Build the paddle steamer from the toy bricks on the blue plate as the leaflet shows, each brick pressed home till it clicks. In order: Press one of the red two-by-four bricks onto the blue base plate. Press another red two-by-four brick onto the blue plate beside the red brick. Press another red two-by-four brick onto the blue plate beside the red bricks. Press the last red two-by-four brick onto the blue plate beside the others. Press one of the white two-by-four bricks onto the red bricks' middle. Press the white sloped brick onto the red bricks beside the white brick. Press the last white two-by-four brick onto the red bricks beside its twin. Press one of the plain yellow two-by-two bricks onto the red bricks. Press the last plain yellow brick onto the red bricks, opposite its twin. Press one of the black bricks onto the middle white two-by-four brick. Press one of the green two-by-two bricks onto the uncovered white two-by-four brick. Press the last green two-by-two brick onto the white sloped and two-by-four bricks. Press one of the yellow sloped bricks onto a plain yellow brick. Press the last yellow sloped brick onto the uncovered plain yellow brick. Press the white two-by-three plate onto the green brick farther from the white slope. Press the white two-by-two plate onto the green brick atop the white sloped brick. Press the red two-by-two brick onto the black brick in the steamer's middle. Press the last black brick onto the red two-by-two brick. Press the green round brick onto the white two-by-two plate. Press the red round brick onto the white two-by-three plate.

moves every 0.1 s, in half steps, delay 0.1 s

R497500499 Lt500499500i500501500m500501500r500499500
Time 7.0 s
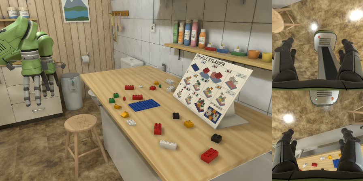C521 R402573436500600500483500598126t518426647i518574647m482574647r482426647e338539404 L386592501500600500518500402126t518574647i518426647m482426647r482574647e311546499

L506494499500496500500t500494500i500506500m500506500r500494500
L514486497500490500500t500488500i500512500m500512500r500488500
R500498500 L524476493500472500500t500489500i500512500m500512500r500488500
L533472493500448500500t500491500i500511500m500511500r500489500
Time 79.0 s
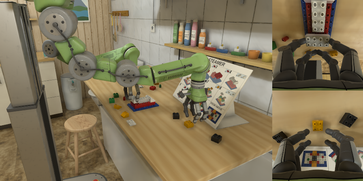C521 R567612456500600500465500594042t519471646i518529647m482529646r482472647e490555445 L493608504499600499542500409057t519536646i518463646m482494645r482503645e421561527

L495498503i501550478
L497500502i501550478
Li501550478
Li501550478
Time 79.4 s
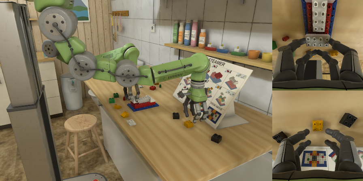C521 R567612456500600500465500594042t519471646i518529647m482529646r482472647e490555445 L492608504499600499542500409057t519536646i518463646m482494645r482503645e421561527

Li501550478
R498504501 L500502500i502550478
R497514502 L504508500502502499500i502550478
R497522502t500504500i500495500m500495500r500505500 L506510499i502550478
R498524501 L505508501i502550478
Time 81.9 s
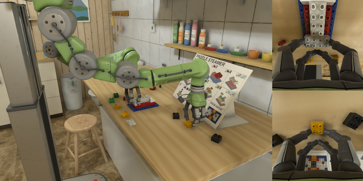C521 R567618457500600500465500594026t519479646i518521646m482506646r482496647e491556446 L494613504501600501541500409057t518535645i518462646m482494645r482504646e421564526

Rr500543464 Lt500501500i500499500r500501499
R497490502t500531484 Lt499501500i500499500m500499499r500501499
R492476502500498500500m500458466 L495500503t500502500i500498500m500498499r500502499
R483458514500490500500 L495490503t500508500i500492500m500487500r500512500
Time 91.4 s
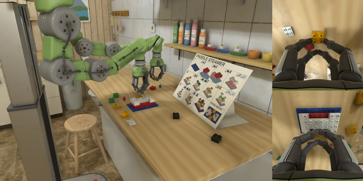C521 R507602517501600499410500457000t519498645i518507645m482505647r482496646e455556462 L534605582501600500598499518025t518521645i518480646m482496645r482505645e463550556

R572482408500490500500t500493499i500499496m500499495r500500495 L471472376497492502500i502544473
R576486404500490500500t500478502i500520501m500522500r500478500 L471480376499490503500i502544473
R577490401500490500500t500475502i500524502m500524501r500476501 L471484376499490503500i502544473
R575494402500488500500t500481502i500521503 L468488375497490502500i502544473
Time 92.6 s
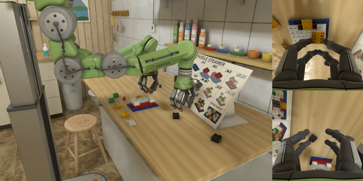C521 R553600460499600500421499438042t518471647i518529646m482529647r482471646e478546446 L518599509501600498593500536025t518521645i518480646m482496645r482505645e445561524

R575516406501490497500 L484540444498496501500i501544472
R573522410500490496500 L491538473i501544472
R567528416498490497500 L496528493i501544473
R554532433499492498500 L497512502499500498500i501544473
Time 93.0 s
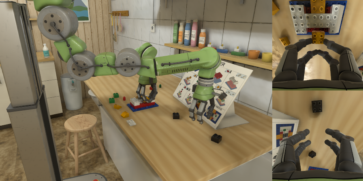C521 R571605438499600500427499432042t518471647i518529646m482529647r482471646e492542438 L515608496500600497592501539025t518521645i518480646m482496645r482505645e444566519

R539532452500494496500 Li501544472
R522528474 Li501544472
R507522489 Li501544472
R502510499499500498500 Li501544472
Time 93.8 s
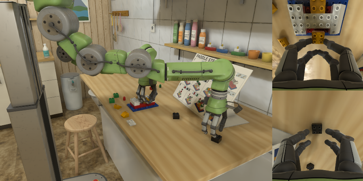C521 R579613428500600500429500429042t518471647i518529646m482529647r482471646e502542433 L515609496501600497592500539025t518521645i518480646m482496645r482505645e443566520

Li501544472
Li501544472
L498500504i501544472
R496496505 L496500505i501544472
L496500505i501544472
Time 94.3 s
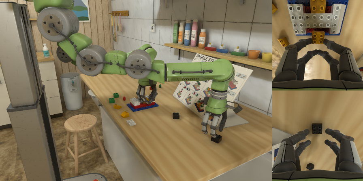C521 R579613428500600500429500429042t518471647i518529646m482529647r482471646e502542433 L515609496501600497592500539025t518521645i518480646m482496645r482505645e443566520

Li501544472
Li501544472
Li501544472
L498500501501498502500i501544472
L497502499505494501500i501544472
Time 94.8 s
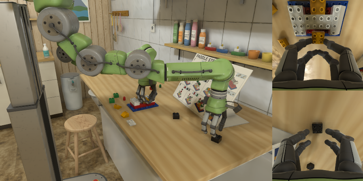C521 R579612429500600500429500429042t518471647i518529646m482529647r482471646e502542433 L515609496501600497592500539025t518521645i518480646m482496645r482505645e442566520

L498504501505492501500
L498504504
L495504507503498501500
L493506508
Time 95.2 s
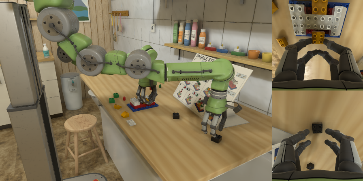C521 R579612428500600500429500429042t518471647i518529646m482529647r482471646e502542433 L515610496500600500591500542025t518521645i518480646m482496645r482505645e443566519

L494506506500500500500
L498504504
L498504501
L498504501
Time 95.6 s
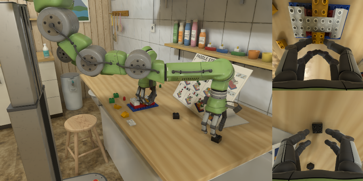C521 R579612429500600500429500429042t518471647i518529646m482529647r482471646e502542433 L514611497499600501590500543025t518521645i518480646m482496645r482505645e443567520

L498506501
L497506502
L497506502
hold
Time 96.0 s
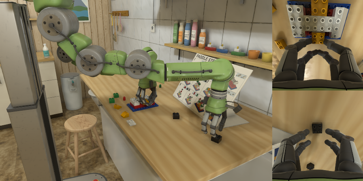C521 R579612428500600500429500429042t518471647i518529646m482529647r482471646e502542433 L514612497499600501590500543025t518521645i518480646m482496645r482505645e443567519

hold
R497508502 L497500502t500473488i501539478m500535474r500465475
R497520502t500503500i500498500m500497500r500502500 L497498502t500488496i500518494m500516492r500484492
R497524502t500505500i500495500m500495500r500504500 Lt500501500i500500501m500500501r500500501
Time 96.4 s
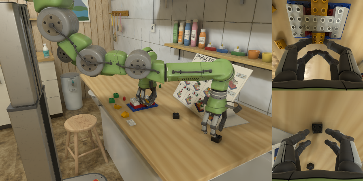C521 R579613428500600500429500429042t518471647i518529646m482529647r482471646e502543433 L514612497499600501590500543025t518521645i518480646m482496645r482505645e443567519

R498518501t500505500m500495500r500504500 Lt500501500i500499500m500499500r500501500
R496512500t500505500i500495500m500495500r500504500 Lt500501499i500499499m500499499r500501499
R496506500t500505500i500495500m500495500r500504500 Lt500501500i500499500m500499499r500501499
Rt500505500i500495500m500495500r500504500 L497492502t500504500i500496500m500496500r500504500
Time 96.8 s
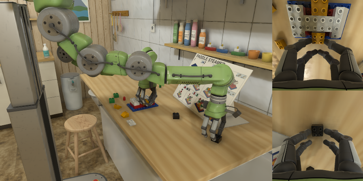C521 R579618429500600500429500429032t518477647i518524646m482524647r482475646e503544433 L514612497499600501590501543030t518523646i518478646m482494646r482508646e443567520

Rt500500499i500501500m500495500r500504500 L498486501t500510501i500491500m500486500r500514501
Ri500501500m500495500r500504501 L498478501i500493500m500481501r500518501
Rm500495500r500504501 L498476501t501498501i500504500m500499501r500499501
Rt500499500m500495500r500505500 L498478504t501496500i500504500m500504500r500496500
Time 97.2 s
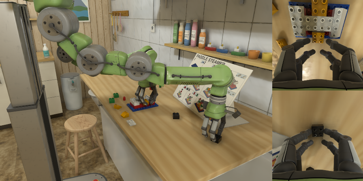C521 R579618428500600500429500429031t518478646i518524647m482518647r482480646e502544433 L514610497499600500590500543045t518531646i518471646m482483646r482518646e443566519

Rm500495500r500506500 L494484506t501495500i500505500m500506500r500495500
Rm500495500r500506500 L493490508t500495500i500505500m500506500r500494500
Rm500495500r500506500 L493494511500502500500m500505500r500495500
Rm500495500r500506500 L494496510t500495500i500505500m500506500r500495500
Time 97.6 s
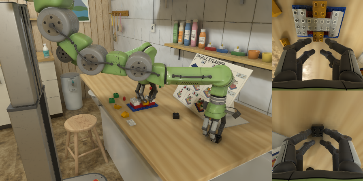C521 R579618428500600500429500429032t518477646i518524647m482512647r482485647e502544433 L514607498499600501590500543034t519526646i518476646m482486647r482515647e443564520

Rm500495500r500506500 L494496510t500495500i500505500m500506500r500494500
Rm500495500r500506500 L493498508500502500500t500495500i500505500m500506500r500495500
Rt500505499i500491498m500492497r500508497 L494498506t500495500i500505500r500494500
Rt500518493i500473489m500476485r500525485 L496500505t500495500i500505500
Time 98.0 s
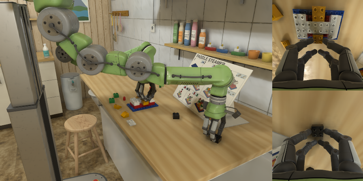C521 R579618428500600500429500429032t518477646i518524647m482508647r482491647e502544433 L513606500499600500591500542023t519520647i518482646m482492647r482509647e442564521

Rt500501500i500498500m500497499r500503499 L498502504t500495500i500505500
Rt500513496i500482493m500481490r500520490 L497504502t500495500i500505500
Rt500524489i500466483m500466477r500535477 L497502502t500495500i500505500
Rt500532483i500456473m500458466r500543465 L497502502t500495500i500505500
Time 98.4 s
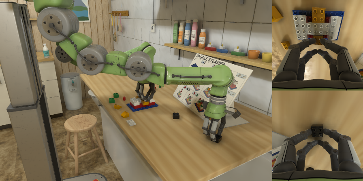C521 R579618428500600500429500429027t518478646i518521646m482505646r482494647e502544433 L513607500499600501591500541010t519513647i518488647m482493648r482507648e441565521

Rr500542466 L497502502t500495500i500505500
Rm500458466r500542466 L498504504t500495500i500505500
L496506505t500495500
Rt500530485 L494506506t500489495i500517492m500520490r500480490
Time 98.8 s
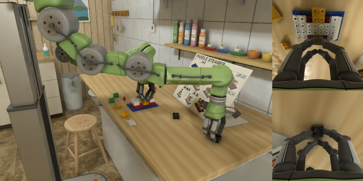C521 R579618428500600500429500429025t518480645i518521646m482504646r482495646e502544433 L513607500499600501591500541000t519508647i518493647m482493648r482507648e441565521

L495508507t500477486i500533478m500535476r500465476
L496510505t500470479i500541467m500543465r500457465
R498498501 L495510503t500470479i500542466m500544464r500457464
R499498503 L495512503500500500500
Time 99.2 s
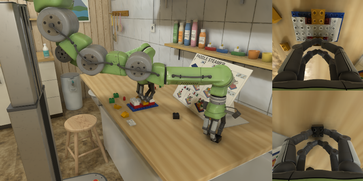C521 R579618428500600500429500429025t518480645i518521646m482504646r482495646e502544433 L513608501500600501591500541000t519505646i518495646m482495647r482505647e441566521

L495514503t500472480m500543465
L492514502
R498498501
hold
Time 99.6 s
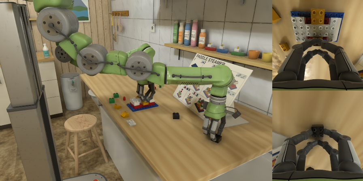C521 R579618429500600500429500429025t518480645i518521646m482504646r482495646e503544433 L513608501500600501591499541000t519504645i518495646m482495646r482504646e441566521

hold
R495482503500498500500 L492504502
R491466508500496500500 L493492504
R473448529499488498500 L493484508
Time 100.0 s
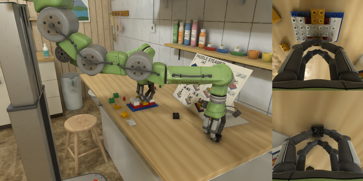C521 R579616429500600500430500429025t518480645i518521646m482504646r482495646e503544433 L512608501500600501591500541000t519504645i518495646m482495647r482504646e441566521

R449440552500478500500 L491476517
R430444575500470500500 L480476546500498500500
R418452586501464502500 L473478578500496500500t500473481i500541467m500542465r500458465
R411464594499462503500 L470488605500492500500t500483489i500529480m500530479r500470479
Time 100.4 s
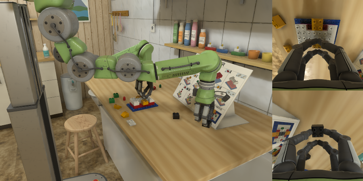C521 R569605440501600500443501418025t518480645i518521646m482504646r482495646e492546438 L510604508500600501591500542000t519504645i518495646m482495646r482504646e439564523

R412472596499460503500 L472492620500488500500t500506499i500501496m500501495r500499495
R412480596500460504500 L471498627500484500500t500523502i500479501m500478500r500522500
R413484593500460504500 L470502625500480500500t500523502i500475502m500476501r500525501
R411488594500460504500 L466504625503476501500r500521502
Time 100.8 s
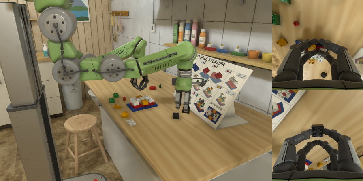C521 R550600459501600500468500405025t518480645i518521646m482504646r482495646e477549445 L504603532500600500586500550014t519517646i518487645m482487645r482513645e431564531

R411490594502458503500 L460502624503472501500
R411494594502458503500e448514523 L454502621503470501500i500496500e471486526
R410496597501460502500e455522521 L448500619503468501500e472486523
R410500597499460503500e459522521 L442498616501466502500e475492521
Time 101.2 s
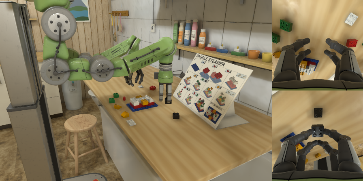C521 R532598479500600500497500400025t518480645i518521646m482504646r482495646e464551449 L495603558500600500575500567042t519529647i518471647m482471647r482529646e425564537

R411506594500458504500e464514521 L436496615500466500500e479500519
R415510592502460503500e467508519 L433494612502466499500e481498520
R417514589501462502500 L431494609503468501500e485496522
R428516576501468502500 L428494608503470501500e491494524
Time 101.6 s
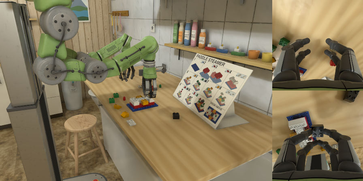C521 R516599496499600500522500402025t518480645i518521646m482504646r482495646e455554453 L484603578501600499559500581042t519529647i518471647m482471647r482529646e420563541

R443520558501474502500 L427494606503474501500e494494529
R464522534501484502500 L425494603501478502500e495492531
R482520517501492502500 L426492595501482502500e497490534
R494512506 L433490580503488501500e495490528
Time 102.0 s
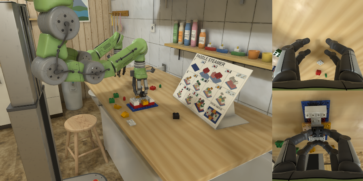C521 R504603509499600499540500409025t518480645i518521646m482504646r482495646e451556456 L466602603501600499541501591042t519529647i518471647m482471647r482529646e418561547

R496504500 L442490560503494501500e495490524
L457490538
L471492521
L486496508
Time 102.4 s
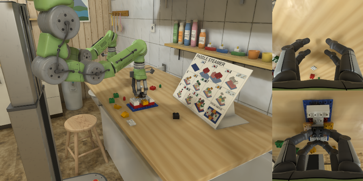C521 R503604510498600500541500409025t518480645i518521646m482504646r482495646e451556456 L456600615501600499537500593042t519529647i518471647m482471647r482529646e416559552

hold
L499498498
hold
hold
hold
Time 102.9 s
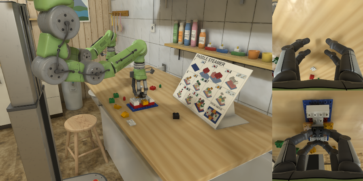C521 R503604510498600500541501409025t518480645i518521646m482504646r482495646e451556456 L455600615500600500537500593042t519529647i518471647m482471647r482529646e416559552

R500498496 L500498496
R501500495 L501498493
hold
hold
R498498497
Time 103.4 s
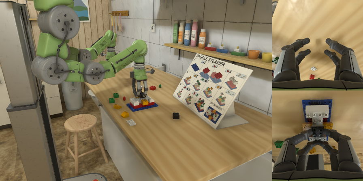C521 R504604509498600500541501409025t518480645i518521646m482504646r482495646e451556456 L455600615500600500537500593042t519529647i518471647m482471647r482529646e416559552

hold
R498500497
R497504499501500497500
R496508500500502496500
R496510498
R496508498
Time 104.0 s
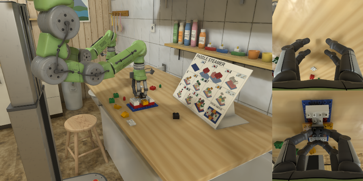C521 R504605509499600500541500409025t518480645i518521646m482504646r482495646e450557456 L455600615500600500537500593042t519529647i518471647m482471647r482529646e416559552

R499508498
R499508498
R498510497
R498514497
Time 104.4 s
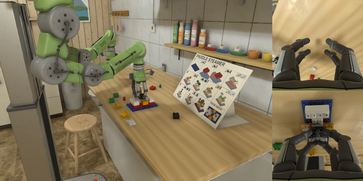C521 R503607510500600500540500408025t518480645i518521646m482504646r482495646e450558455 L455600615500600500537500593042t519529647i518471647m482471647r482529646e416559552

R498518497
R499516498
hold
hold
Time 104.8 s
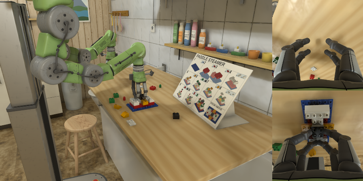C521 R503608510501600500540500408025t518481645i518521645m482504646r482495646e450559455 L455600615500600500537500593042t519529647i518471647m482471647r482529646e416559552

hold
R498506497t500517493i500473489m500474484r500526484
R498498497t500502500i500497500m500497499r500503499
R499498498t500499500i500501500m500501500r500499500
Rt500499500i500501500m500501500r500499500
